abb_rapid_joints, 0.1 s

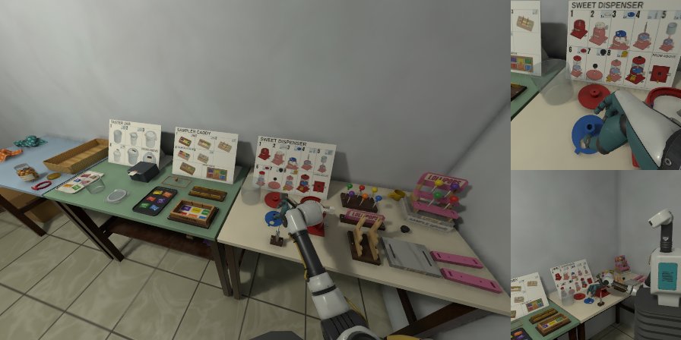R joints 13 13 97 13 -59 49, 567 -275 60, 33 47 -82, 82 -58 0, 29, tips 15 17 124, 15 77 126, 6 44 74, -10 40 66, -21 39 60. Torso joints 364. Base. Camera 90 -28 681, 78 -22 -59, -27 -96 1
MoveAbsJ [13.0,12.6,97.2,13.3,-59.1,49.0], vmax, fine, tool0;
g_MoveTo 28.8;
Set_thumb [15.5,16.8,124.5];
Set_index [15.4,77.5,125.9];
Set_middle [6.5,43.7,74.2];
Set_ring [-10.1,40.2,66.1];
Set_little [-21.3,38.9,59.6];
Set_torso [363.8];
Set_base [0.0,0.0,0.0];

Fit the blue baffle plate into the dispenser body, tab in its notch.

MoveAbsJ [13.0,11.5,95.5,12.1,-57.5,49.0], vmax, fine, tool0;
g_MoveTo 23.5;
Set_thumb [15.5,21.8,124.5];
Set_index [15.4,71.5,125.9];
Set_middle [6.5,43.7,74.3];
Set_ring [-10.2,40.1,65.9];
Set_little [-20.9,38.8,59.6];
Set_base [0.0,0.1,0.0];
